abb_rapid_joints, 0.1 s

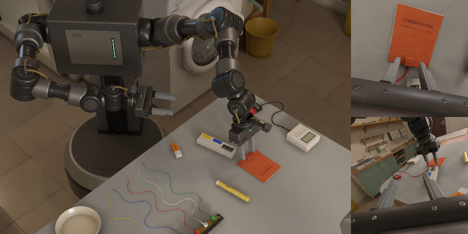R joints 96 -8 -105 92 11 -12 -76, 433 331 118, 5 100 -6, 99 -5 -13, 58. L joints -42 139 13 76 -55 31 -15, 559 603 28, 13 16 -98, 76 -65 0, 40. Torso joints 498. Camera 1789 487 1402, -71 -7 -70, -8 100 -2
T_ROB_R: MoveAbsJ [96.5,-7.8,-104.6,92.5,10.7,-12.3,-76.0], vmax, fine, tool0;
T_ROB_R: g_MoveTo 58.2;
T_ROB_L: MoveAbsJ [-41.5,138.6,13.0,76.5,-54.6,30.9,-14.9], vmax, fine, tool0;
T_ROB_L: g_MoveTo 40.2;
Set_torso [498.4];

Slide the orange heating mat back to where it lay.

T_ROB_L: MoveAbsJ [-42.4,138.0,13.2,76.7,-53.8,29.9,-14.5], vmax, fine, tool0;
